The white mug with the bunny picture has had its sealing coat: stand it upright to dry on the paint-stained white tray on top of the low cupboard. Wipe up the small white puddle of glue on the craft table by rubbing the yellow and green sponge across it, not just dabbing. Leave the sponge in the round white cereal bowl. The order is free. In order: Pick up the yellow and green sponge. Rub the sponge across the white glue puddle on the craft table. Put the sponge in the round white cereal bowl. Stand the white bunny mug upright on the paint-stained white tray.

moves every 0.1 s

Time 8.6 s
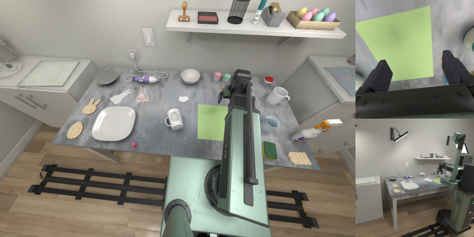C559 R580648367500600500599500489094e571599345 E506559

R538500468500501500500
R539500465
R539500464500502499500
R538500463499503499500
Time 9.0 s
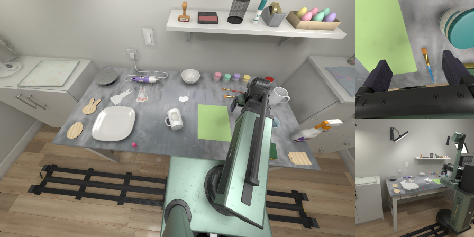C559 R597648352500600501599501487094e584599331 E506559

R537500462499503499500
R536500462500503499500
R535500461500504499500
R534500460499504500500
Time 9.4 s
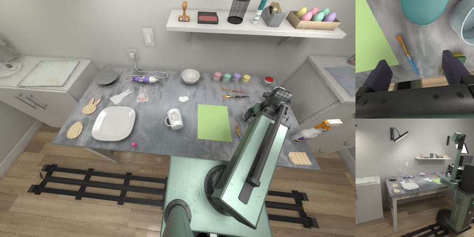C559 R612648334500600501598501482094e595599317 E506559

R533500459499504500500
R532500458499504499500
R532500457499505499500
R531500457499505499500
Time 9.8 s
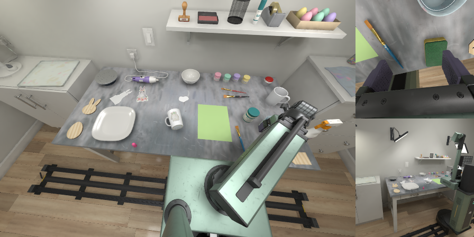C559 R626648316499600501597501475094e606599302 E506559

R528500458499504499500
R522500465499503499500
R515500474499502499500
R508500486
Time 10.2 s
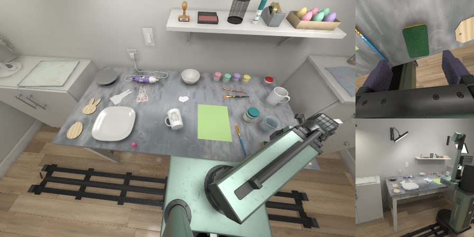C559 R634648302500600501596500471094e612599290 E506559

R503500496499501500500
hold
hold
hold
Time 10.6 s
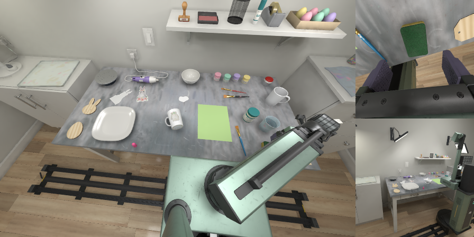C559 R635648302500600500596500471094e613599290 E506559

R500504500e499504500
R500511500e499511499
R500518500e499518499
R500524500e499521500
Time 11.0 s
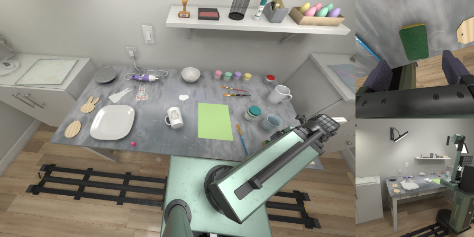C559 R635648302500600500596500471094e613598290 E506559

R500529500e499522500
R500528500e499522500
R500528500e499521500
R500528500e499521500
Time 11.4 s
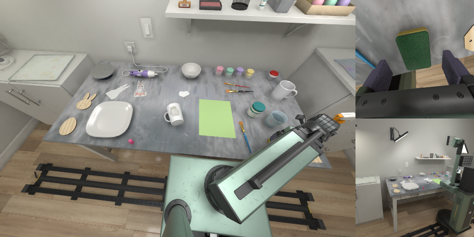C559 R635648302500600500596500471094e613598290 E506559

R500528500e500521500
R500529500e500522500
R500528500e500522500
R500523500e500521500
